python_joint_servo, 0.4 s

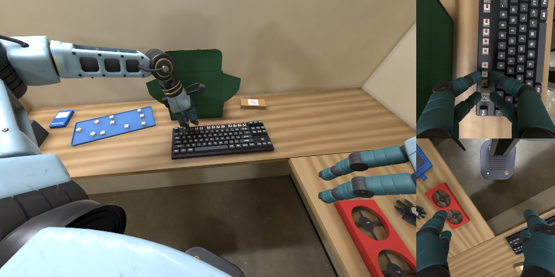R joints 118 51 -72 127 129 -108 -4, 285 -152 1255, 0 0 -100, 0 100 0, 112, tips 19 -66 131, 19 66 131, -19 66 131, -19 -66 131. L joints -46 118 38 108 -66 59 -116, 483 266 1066, 15 -25 -96, -85 -53 1, 10, tips 19 13 131, 19 -13 131, -19 -14 131, -19 14 131. Torso joints 779. Base. Camera 124 32 1475, 58 27 -77, 42 -91 0
right.servo_j([2.053, 0.891, -1.263, 2.222, 2.257, -1.888, -0.077])
right.gripper.move(0.112)
right.move_thumb(0.019, -0.066, 0.131)
right.move_index(0.019, 0.066, 0.131)
right.move_middle(-0.019, 0.066, 0.131)
right.move_ring(-0.019, -0.066, 0.131)
left.servo_j([-0.796, 2.066, 0.671, 1.886, -1.157, 1.025, -2.026])
left.gripper.move(0.010)
left.move_thumb(0.019, 0.013, 0.131)
left.move_index(0.019, -0.013, 0.131)
left.move_middle(-0.019, -0.014, 0.131)
left.move_ring(-0.019, 0.014, 0.131)
torso.move(0.779)
base.move(0.000, 0.000, 0.000)

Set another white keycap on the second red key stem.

right.servo_j([2.053, 0.892, -1.263, 2.222, 2.257, -1.887, -0.078])
left.servo_j([-0.835, 2.116, 0.686, 1.861, -1.136, 0.983, -2.031])
left.move_middle(-0.019, -0.010, 0.130)
left.move_ring(-0.019, 0.010, 0.130)
